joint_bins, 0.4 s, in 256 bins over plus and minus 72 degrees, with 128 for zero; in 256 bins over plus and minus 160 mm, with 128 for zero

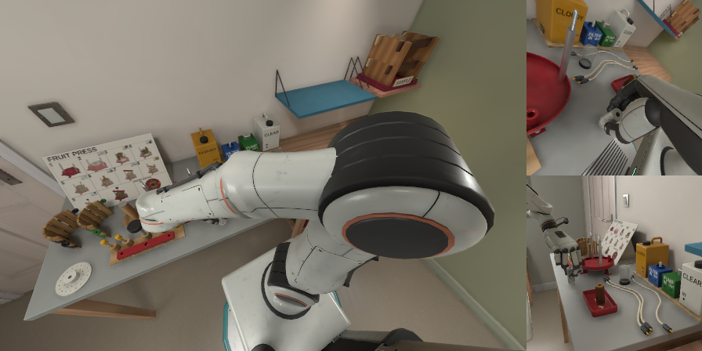R joints -43 -11 139 -61 83 104, 366 108 64, 0 0 -100, 41 -91 0, 22, tips 22 45 176, 34 89 178, 9 88 178, -14 60 80, -31 60 72. Torso joints 357. Camera 8 120 666, 57 -32 -76, -48 -88 0

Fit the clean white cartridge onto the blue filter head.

142 121 122 124 124 103 13 128 132 126 127 125 127 127 126 127 128 128 128 128 128 128 128
